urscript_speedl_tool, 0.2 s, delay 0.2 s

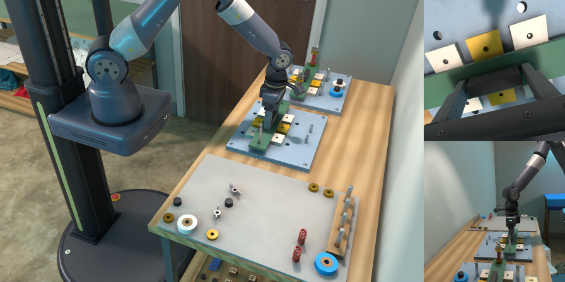R 200 692 1003, 0 100 0, -41 0 -91, 79. Base. Camera 1531, 0 62 79, 100 -1 0

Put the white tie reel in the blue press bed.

speedl(in_tool([-0.001, -0.003, -0.040, 0.00, 0.00, 0.00]), a=5)
rq_move(75)
set_base([0.000, 0.000, 0.00])
